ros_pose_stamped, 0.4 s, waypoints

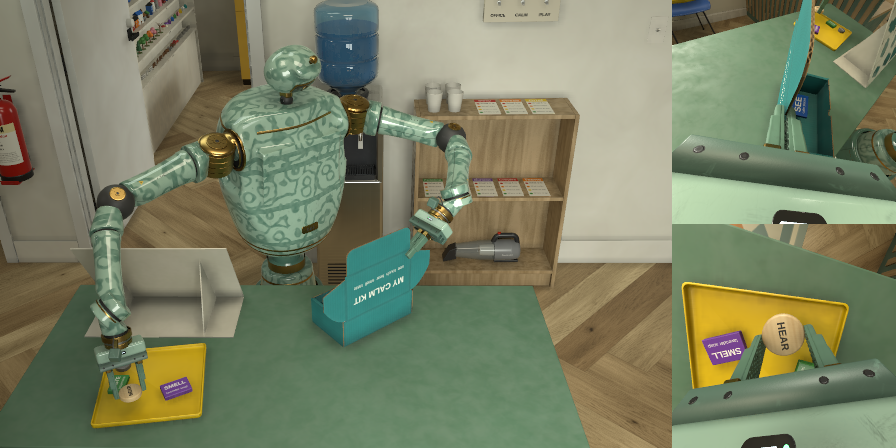R 363 -688 844, 22 -5 -97, -18 -98 1, 53. L 504 81 992, 0 -83 -55, -100 0 0, 2. Base. Camera 1693 -1036 2002, -70 52 -49, 60 80 -3
right_pose: {position: {x: 0.3635, y: -0.6878, z: 0.8445}, orientation: {x: 0.989, y: -0.088, z: 0.113, w: 0.016}}
right_gripper: {position: 0.0530}
left_pose: {position: {x: 0.5039, y: 0.0806, z: 0.9919}, orientation: {x: 0.623, y: -0.624, z: 0.332, w: 0.335}}
left_gripper: {position: 0.0023}
base: {forward: 0.0000, left: 0.0000, turn_left: 0.000}

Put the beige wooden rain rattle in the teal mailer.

right_pose: {position: {x: 0.3880, y: -0.5568, z: 0.8634}, orientation: {x: 0.991, y: -0.073, z: 0.114, w: 0.012}}
right_gripper: {position: 0.0514}
left_pose: {position: {x: 0.5039, y: 0.0806, z: 0.9914}, orientation: {x: 0.623, y: -0.625, z: 0.331, w: 0.334}}
left_gripper: {position: 0.0003}
